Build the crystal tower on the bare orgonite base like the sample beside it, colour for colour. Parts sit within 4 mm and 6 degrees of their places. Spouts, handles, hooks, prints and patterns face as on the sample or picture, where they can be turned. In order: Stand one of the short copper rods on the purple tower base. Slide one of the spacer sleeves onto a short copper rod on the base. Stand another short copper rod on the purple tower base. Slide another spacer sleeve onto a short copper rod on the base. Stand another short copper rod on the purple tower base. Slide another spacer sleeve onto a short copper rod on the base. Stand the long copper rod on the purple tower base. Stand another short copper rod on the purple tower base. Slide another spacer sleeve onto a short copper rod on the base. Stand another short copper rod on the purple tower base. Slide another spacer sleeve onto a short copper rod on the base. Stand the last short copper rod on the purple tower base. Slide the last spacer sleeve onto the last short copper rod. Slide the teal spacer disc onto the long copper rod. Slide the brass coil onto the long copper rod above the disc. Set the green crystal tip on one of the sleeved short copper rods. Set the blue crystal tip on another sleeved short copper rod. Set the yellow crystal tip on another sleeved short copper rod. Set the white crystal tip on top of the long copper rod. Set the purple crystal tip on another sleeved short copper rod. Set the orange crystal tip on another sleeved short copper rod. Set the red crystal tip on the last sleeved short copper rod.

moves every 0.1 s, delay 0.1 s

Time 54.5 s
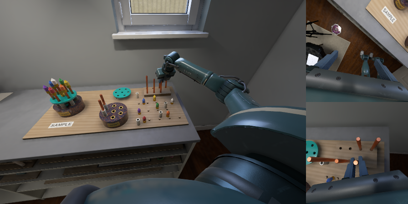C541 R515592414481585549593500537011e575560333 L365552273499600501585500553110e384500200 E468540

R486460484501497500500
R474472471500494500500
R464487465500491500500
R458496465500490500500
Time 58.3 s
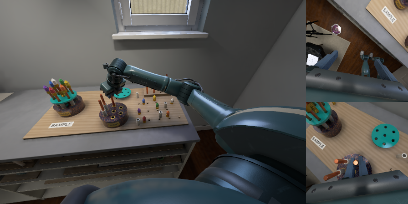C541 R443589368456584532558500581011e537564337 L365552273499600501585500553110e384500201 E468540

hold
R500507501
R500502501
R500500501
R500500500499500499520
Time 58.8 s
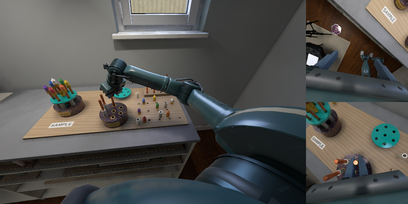C541 R443589368456585531558500582011e537564337 L365552273499600501585500553110e384500200 E468540

hold
R500499500
hold
R500500500
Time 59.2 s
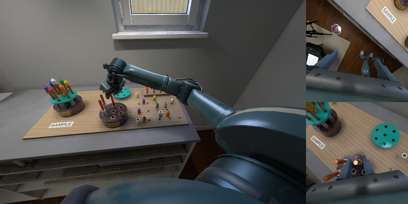C541 R443589368457585531558500581031e537564337 L365552273499600501585500553110e384500200 E468540

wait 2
R500492500
R501482500
R505471501500501500500
R513467502500502500500
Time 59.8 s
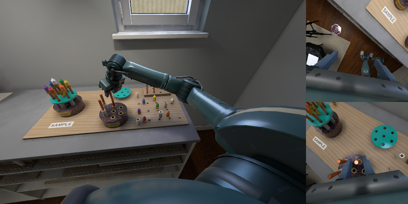C541 R444582368457585531558500581031e537560338 L365552273499600501585500553110e384500200 E468540

R529482505500504500500
R542504507500506500500
R549517508500507500500
R550519508500507500500
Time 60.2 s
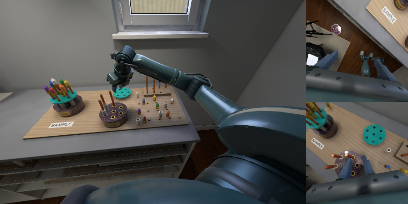C541 R456580370459585534563500577031e545559339 L365552273499600501585500553110e384500200 E468540

R549520507500507500500
R549520507499507500500
R549520507499507499500
R548520507500507499500
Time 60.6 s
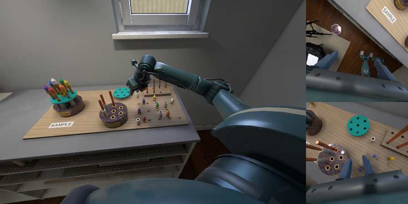C541 R477588373462585538571500571031e565563335 L365552273499600501585500553110e384500200 E468540

R548520507500507500500
R549519508500507500500e543491482
R549519508500507500500
R549520507500507500500
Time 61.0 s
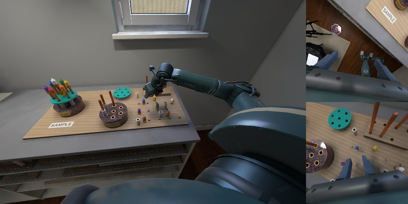C541 R498596376467585541578500563031e583562329 L365552273499600501585500553110e384500200 E468540

R547519506500507500500
R543517506500506500500
R534513505500505499500
R524510504499503499500
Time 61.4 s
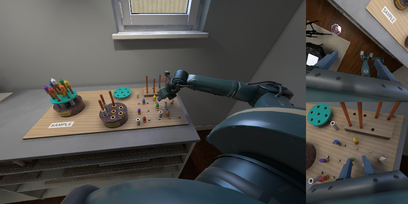C541 R516603378470585545583500555031e598557320 L365552273499600501585500553110e384500200 E468540

R512505502
R504502500500501500500
hold
hold
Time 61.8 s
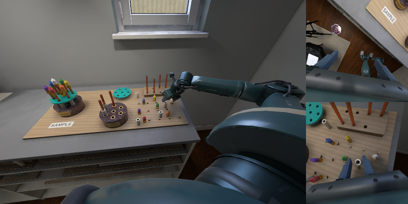C541 R521605379472585545585500553031e601554317 L365552273499600501585500553110e384500200 E468540

hold
hold
hold
R499500501
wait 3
